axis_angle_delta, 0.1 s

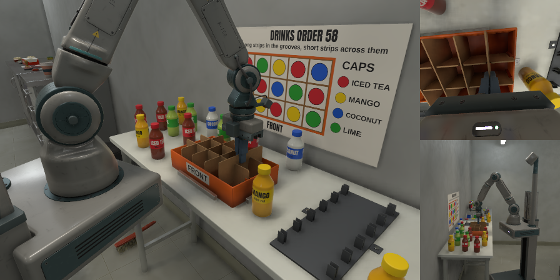R 382 -232 93, 0 0 -100, -33 -94 0, 1. Base. Camera -226 -519 434, 77 50 -39, 53 -85 -2

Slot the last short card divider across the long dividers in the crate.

position: -0.1 -0.1 -2.0; rotation: -0.64 -0.69 -0.34 0.1; gripper: 0.0
base: 0.0 0.0 0.0
